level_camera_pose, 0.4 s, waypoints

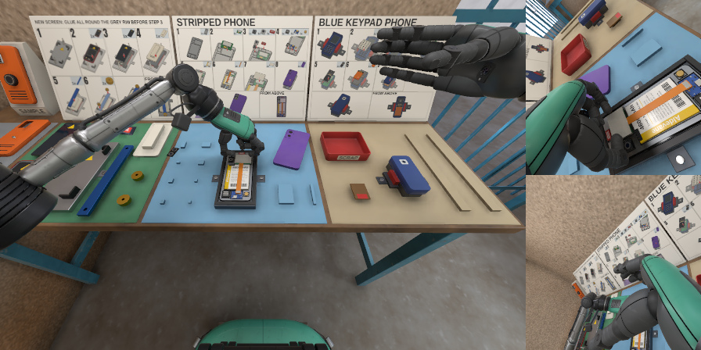R 178 83 279, -100 1 0, 1 10 100, 96, tips 15 -12 123, 21 106 124, 4 106 125, -13 107 122, -28 104 102. L -56 367 374, 0 100 1, -100 0 1, 20, tips 17 -23 106, 17 -71 108, 6 -43 74, -10 -40 64, -21 -39 58. Base. Head 0 38. Camera 1220, 0 76 64, 100 0 0
R545521320400501500501510600096t500500500i500500500m500500500r500500500l500500500 L486592343500600501400500501020t500500500i500500500m500500500r500500500l500500500 B500500500 E500500

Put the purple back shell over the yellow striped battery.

L487591344500600501400500501029t499508502i499492501r500500502l500500501
